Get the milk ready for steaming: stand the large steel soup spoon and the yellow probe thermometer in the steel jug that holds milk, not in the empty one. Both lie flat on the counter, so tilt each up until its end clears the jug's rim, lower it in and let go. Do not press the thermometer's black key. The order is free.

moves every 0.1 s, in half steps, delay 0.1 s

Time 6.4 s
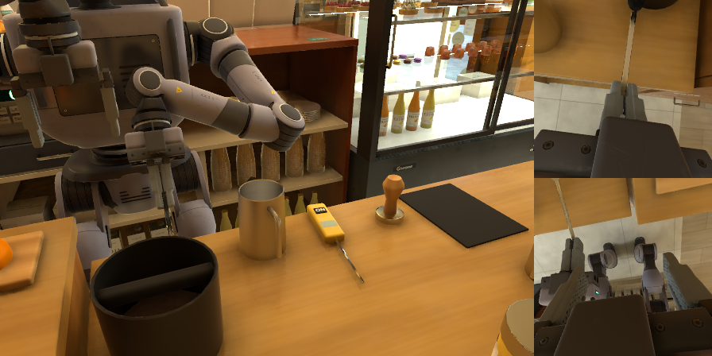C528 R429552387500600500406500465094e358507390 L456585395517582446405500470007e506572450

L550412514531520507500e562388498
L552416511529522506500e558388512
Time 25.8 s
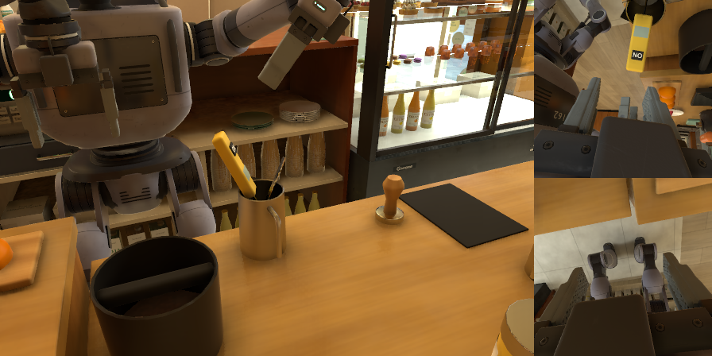C528 R429552387500600500406500465094e358507390 L501532393442581506489499401054e519507457

hold
L500500500
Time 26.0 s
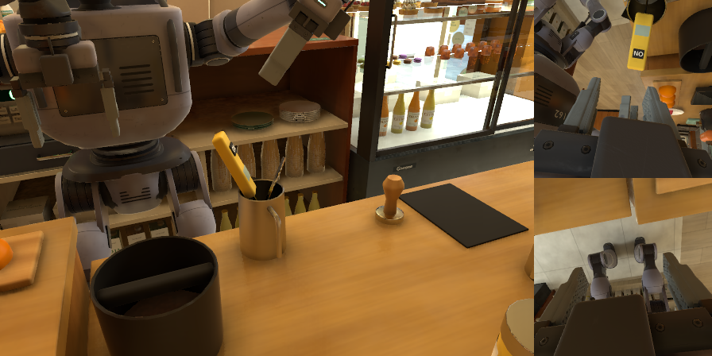C528 R429552387500600500406500465094e358507390 L501531393442581506489499401054e519506458

hold
hold
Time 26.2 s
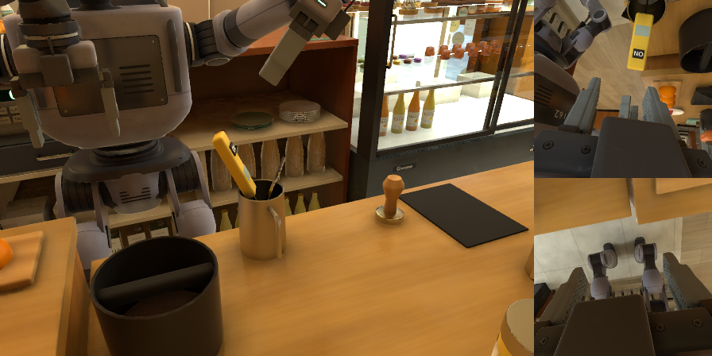C528 R429552387500600500406500465094e358507390 L501531393442581506489499401054e519506458

hold
hold
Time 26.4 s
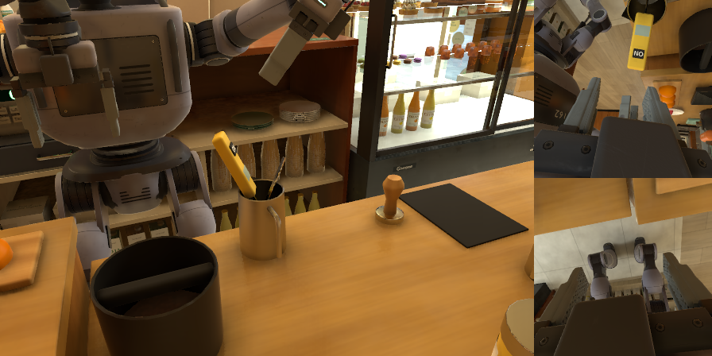C528 R429552387500600500406500465094e358507390 L501531393442581506489499401054e519506458

hold
hold
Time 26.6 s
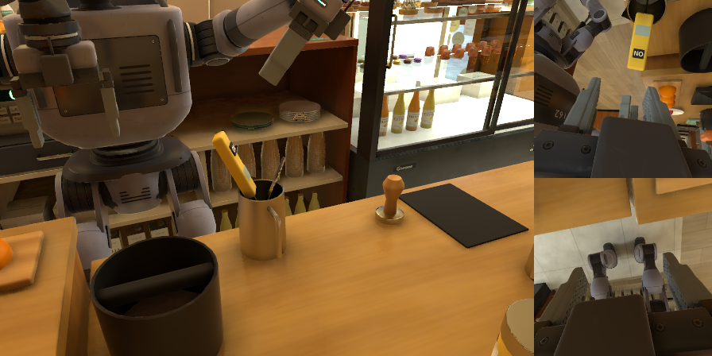C528 R429552387500600500406500465094e358507390 L501531393442581506489499401054e519506458

hold
hold
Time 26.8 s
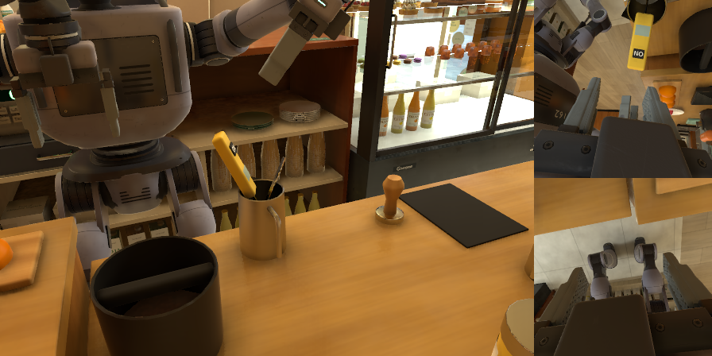C528 R429552387500600500406500465094e358507390 L501531393442581506489499401054e519506458

hold
hold
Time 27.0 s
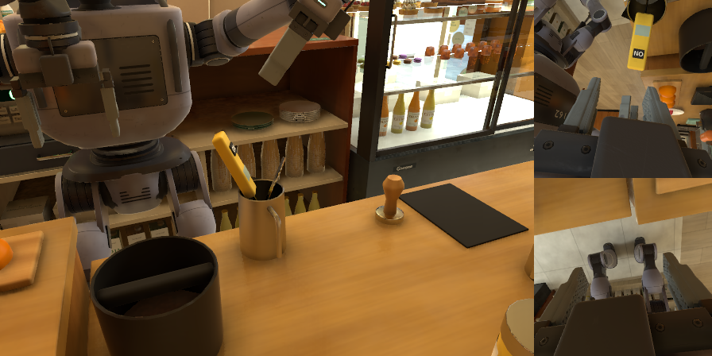C528 R429552387500600500406500465094e358507390 L501531393442581506489499401054e519506458

hold
hold
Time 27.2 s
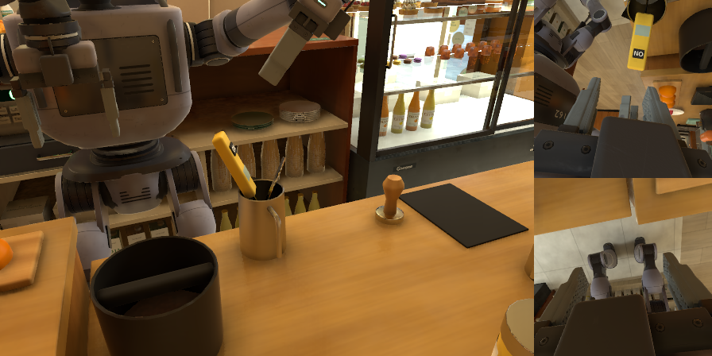C528 R429552387500600500406500465094e358507390 L501531393442581506489499401054e519506458

hold
hold
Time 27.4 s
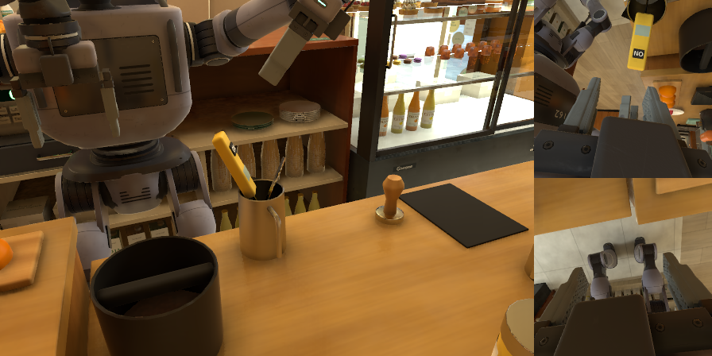C528 R429552387500600500406500465094e358507390 L501531393442581506489499401054e519506458

done
